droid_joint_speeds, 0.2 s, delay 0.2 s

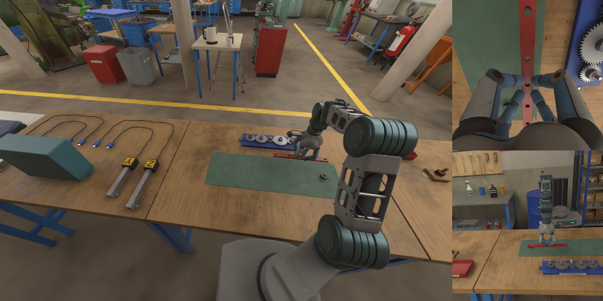R joints 58 -53 30 89 0 61 43, 578 -176 78, 0 0 -100, 67 -74 0, 26, tips 0 -23 155, 22 0 155, 0 22 156, -22 0 156. Torso joints 588. Base. Camera 19 169 696, 67 5 -74, 7 -100 0

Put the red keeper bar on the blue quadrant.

[-0.57, 0.41, 0.41, -0.72, 0.00, 0.30, 0.16, 0.93, 0.000, 0.000, 0.000, 0.000, 0.000, 0.000, 0.000, 0.000, 0.000, 0.000, 0.000, 0.000, 0.000, 0.000, 0.000, 0.00]
